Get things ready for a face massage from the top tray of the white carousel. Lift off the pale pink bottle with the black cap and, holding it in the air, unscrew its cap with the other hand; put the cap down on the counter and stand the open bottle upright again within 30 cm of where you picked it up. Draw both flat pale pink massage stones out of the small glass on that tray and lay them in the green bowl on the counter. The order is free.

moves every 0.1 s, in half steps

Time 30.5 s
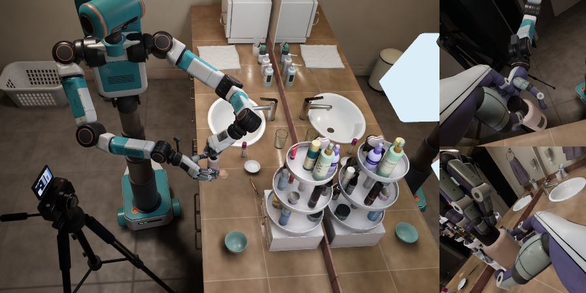C549 R509802484588530537537505407069t515507622i521590623m504591623r488591620l472591604e378792513 L509783486491599506595507530024t515472622i524434623m506433623r492471565l483469556e524762561

R512498507t500499500i500498500m499500500r500498500l500499500e510490493
R506500505t500508500i500493501m500496500 L501496502
Rt501500500i501500500m500499500
R499496502t500499500i500502500m500499500l501499501
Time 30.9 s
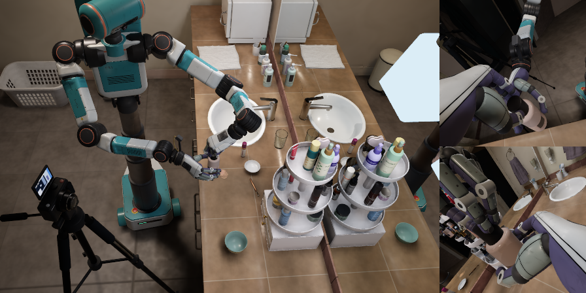C549 R510802484588530537537505407065t515508622i521587623m504589623r488590620l472590604e380790512 L509783486491599506595507530024t515472622i524434623m506433623r492471565l483469556e524763561

Rt500498500i500501500m500498500r500499500l500504499 L499494502
Rt500503500i500496500m500495500r500496500l500502500
Rt500505500i500496500m500495500l500498501
Ri500497500m500495500r500496500
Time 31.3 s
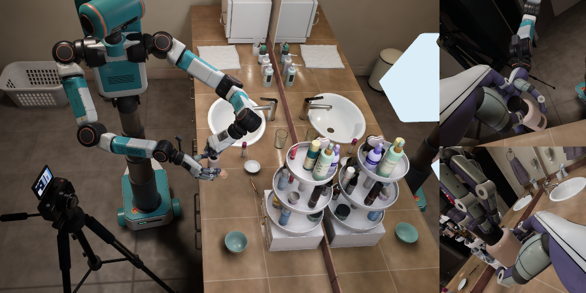C549 R510802484588530537537505407059t515510622i521584623m504585623r488586620l472590604e380790512 L509783486491599506595507530024t515472622i524434623m506433623r492471565l483469556e524763561

Ri500496500m500495500r500496500l500496501
Ri500495500m500495500r500496500l500496501
Rt500502500m500495500r500495500
Rt500502500i500496500m500495500r500495500l500501500
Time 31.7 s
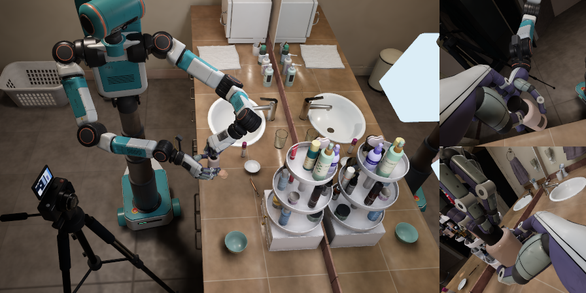C549 R510802485588530537537505407051t515513622i521579623m504578623r488581620l472586605e380790512 L509783486491599506595507530024t515472622i524434623m506433623r492471565l483469556e524763561

Rt500503500i500495500m500495500r500495500l500501500
Rt500503500m500495500r500495500l501500500
Rt500504500i500495500m500495500r500495500l500497501
Rt500499500i500494500m500499500r500495500l500497501
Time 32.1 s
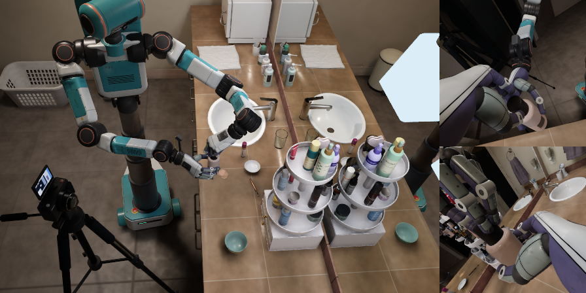C549 R510802485588530537537505407045t515514623i521573623m504574623r488575620l472585605e380790512 L509783486491599506595507530024t515472622i524434623m506433623r492471564l483469556e524763561

Ri500494500r500499500l500497501
Ri500494500l500496501
Rt500511498i500496499m500497499r500498500l500494501
Rt501524495i500490498m500493498r500497499l500492501
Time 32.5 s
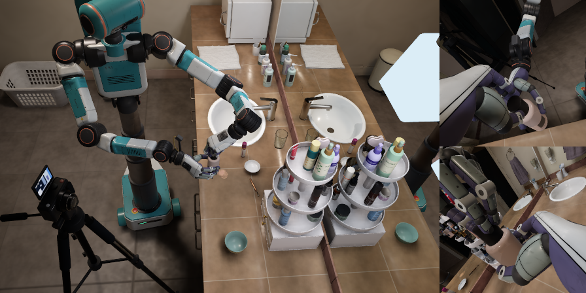C549 R510802484588530537537505407043t515514622i521571623m504573623r488574620l472579607e380790512 L509783485491599506595507530024t515472622i524434623m506433623r492471564l483469556e524763561

Rt502534490i499483496m500490497r500495499l500490501
R499498502t503535489i499482496m500489497r500494499l500490501
Rt503535489i499481495r500495499l500492500 L499494502
hold
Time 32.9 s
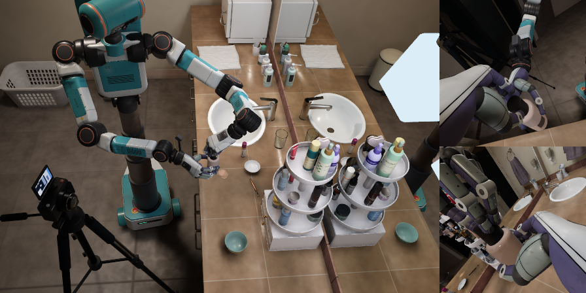C549 R510802484588530537537504407040t515515622i521569623m504572623r487573619l472568608e380790512 L509783486491599506595507530024t515472622i524434623m506433623r492471564l483469556e524763561

hold
R499498502
hold
L501498502499500498500t503485495i499507498m500507497
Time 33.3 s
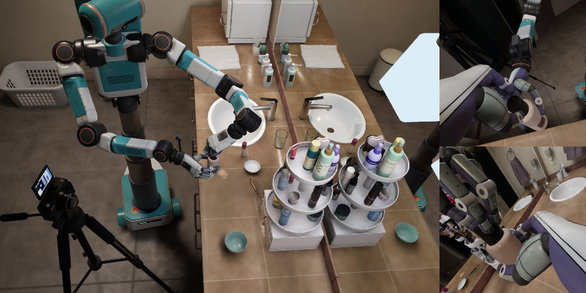C549 R510802485588530537537504407040t516515622i521569623m504571623r487573619l472567607e380790512 L509783486491599506595507530024t514472622i524434623m506433623r492471564l483469556e524763561

L498502501496500495500t501495498i500503499m500502499r500500499
L494504502493500490500t500501500i500499500m500499500r500500501
L494504502492500488500r499500500
L497506503493500490500t500501500i499499500r500500499
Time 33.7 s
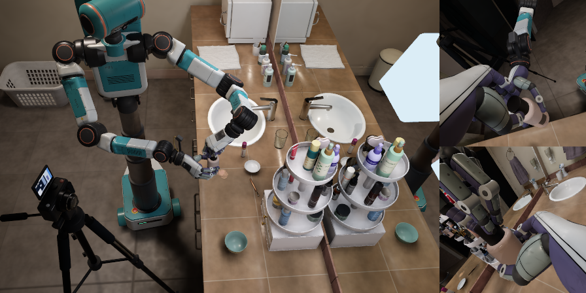C549 R510802485588530537537505407040t515515622i520569623m503572623r487573619l472567607e380790512 L509784485498600501596502530027t514474622i524432623m506431623r492471565l483469557e525763563

L499506502m500499500r500500499
L498502501499500498500t500503500i500497500m500497500
Lt500504500i500494500m500495500r500500503l500500502
Lt501496500i500499500m501500500r499497513l499498514
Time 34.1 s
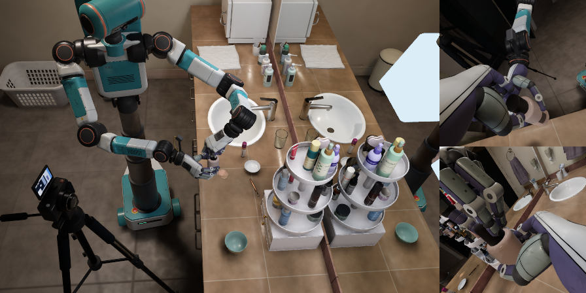C549 R510802485588530537537505407040t515515622i520569623m503572623r487573619l472567607e380790512 L509785485500600500596500530034t514477622i524428623m506428623r492471567l483469558e525763564

Li499500500m500501500
R498496501 Li499500500m499500500
Lt500496500i500499500m500499500
Lt501489496i500507499m500507498r500501498l501500500
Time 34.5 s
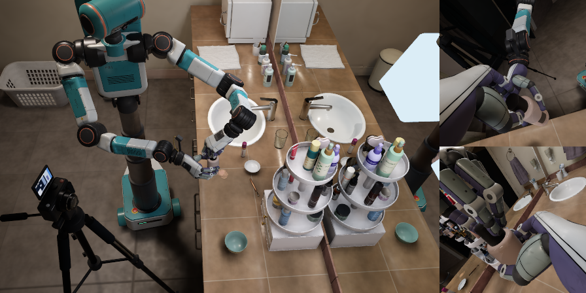C549 R510802484588530537537505407040t515515622i520569623m503572623r487573619l472567607e380790512 L509785485500600500596500530028t515471622i523428623m506428623r491468578l482468570e525763564

Lt503476490i499514497m500514495r500501496l501501497
Lt504467483i498520495m499519492l501501496
L499498502t504468484m499518493r500501496l501501496
Lr500501496l502500496
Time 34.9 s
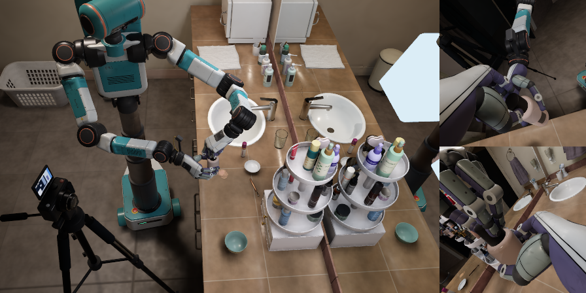C549 R510802484588530537537505407040t515515622i520569623m503572623r487573619l472567607e380790512 L509785485499600500596500530023t515469621i524431623m506431622r491470574l483469565e525763564

Lr500501496l501500496
Lr500501496l501500496
R498498501 L498498501r500501496l500501496
R497498497 Lr500501496l500500496
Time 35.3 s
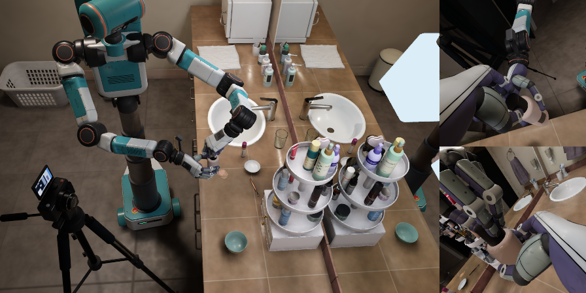C549 R510802485588530537537504407040t515515622i520569623m503572623r487573619l472567607e380791513 L509785486499600500596500530023t515469621i524431623m506431622r492471570l483469560e525763565

L498498499500496500500r500501496
L498498501500488500500r500500496
L499498502499478498500
L499498502499470498500r500500497l501500499
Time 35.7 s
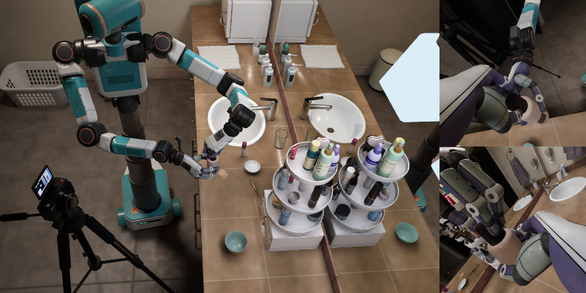C549 R510802484588530537537505407040t515516622i520569623m503572623r487573619l472567607e380790512 L509785485500600500591500541023t513469621i524431623m506431622r492471566l483469557e526763566

L501498504500460500500
R501496502500500500500 L501498504500452500500t509468484m499519493r500500497
L499498502500442500500
L498498501500434500500
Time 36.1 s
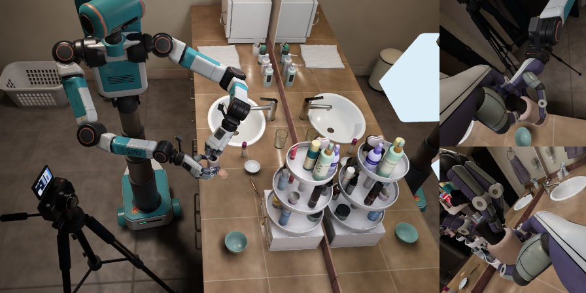C549 R510802484588530538538505408040t515516622i520570623m503572623r487573619l472567607e380790512 L509785486500600500568500573022t508469620i524433622m507430623r492472565l484469556e529763576

L498498501500424500500t514468484i497515496m499520492l500500501
L501498502500414500500
L499498502500412500500
L497498503500416500500i498518495m499517493
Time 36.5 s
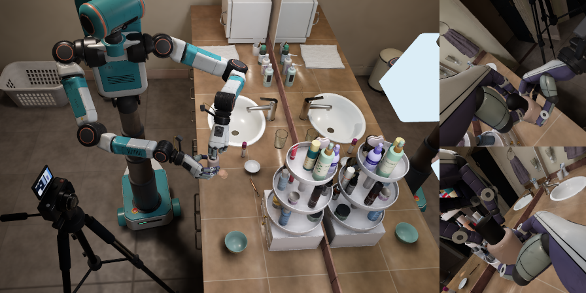C549 R510802485588530537538505408040t515516622i520570623m503572623r487573619l472567607e380790512 L509785486500600500512500599023t517470621i523431623m506432622r492472564l483469556e531760585

L498500501500418500500
L498500501500418500500
L498498501500418500500
L500498500500418500500
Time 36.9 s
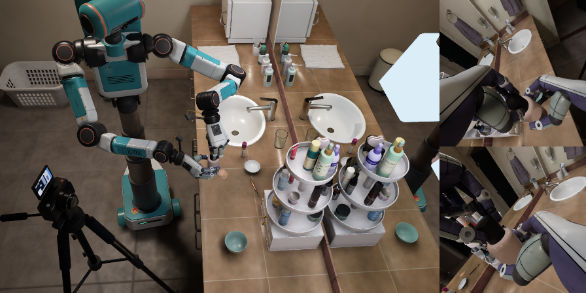C549 R510802484588530537538505407040t515516622i520570623m503572623r487573619l472567607e380790512 L509785486500600500451500587023t518470621i524431623m506432622r492472564l483469556e529764581

Rt503534489m501489497l499499500 L500498500500424500500
L497498503500438500500
R497496503 L499498502502458499500t501482493i498509498m500508497r500500499
L500500500502482499500t499500500i500501500m500499500r500500501l500500499
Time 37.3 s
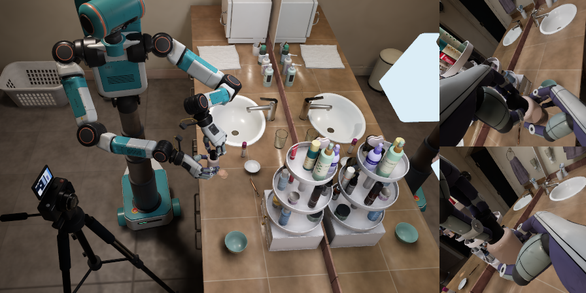C549 R510802484588530537538505407040t515516622i520570623m504572623r487573619l471567607e380790512 L509784486500600500421500561024t517470621i524431623m506432622r492472564l483469556e524770569

L500500500t500501500i500499500r500500499l500500499
R499496502 Lm500499500r500500499l500500501
Lt501499500i500499500m500499500l500500501
R498496501 Lt500500499i500499500m500499500
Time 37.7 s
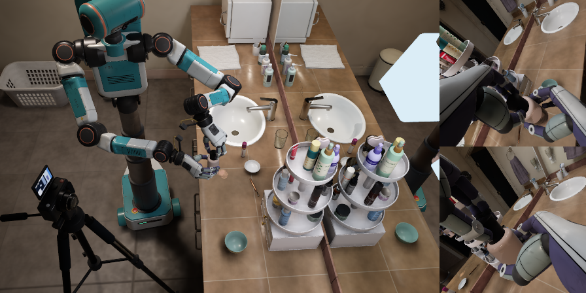C549 R510802485588530537538505407040t515516622i520570623m504572623r487573619l471567607e380790512 L509784486500600500421500561028t518473622i524430623m506431622r492472564l483469556e524770569

Lt500503499i500495500m500495500r500500501l500500501
Lt499510499i500491500m500492500r500499506l500501505
Lt498510500i500493500l500500509
Lt498506501i500497500m500497500l500499510
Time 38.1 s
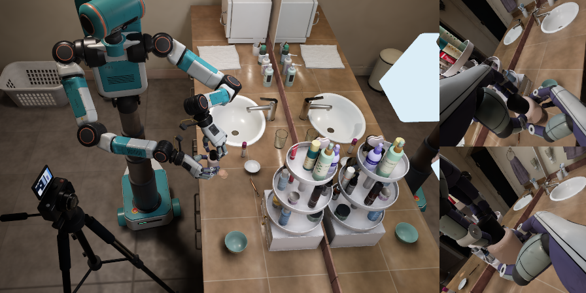C549 R510802485588530537538505407040t515516622i520570623m504572623r487573619l471567607e380790512 L509784486500600500421500561045t516482621i524422623m506423622r492471570l483469562e524770569

Rt502534489l501499500 L498498501500510500500t499501501i500501500r499498505l500499507
L498498501500532500500r499498505l500499506
L499500502500560500500r499499503
L499500504500586500500t499499500r500499503
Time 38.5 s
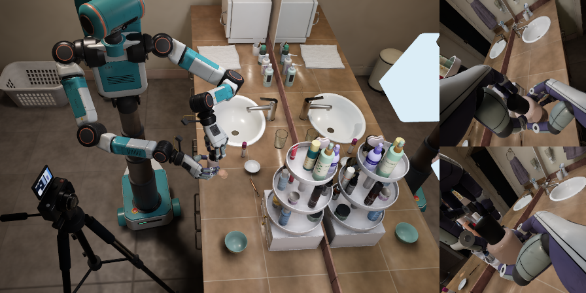C549 R510802484588530537537505407040t515516622i520570623m504572623r487573619l472567607e380790512 L509785485500600501446500584044t516482622i524423623m506423622r491469576l482469569e527767575

L499498502500600500500r500500502l500499502
L498496501499602502500
L498498501499600502500
L500498500498596501500
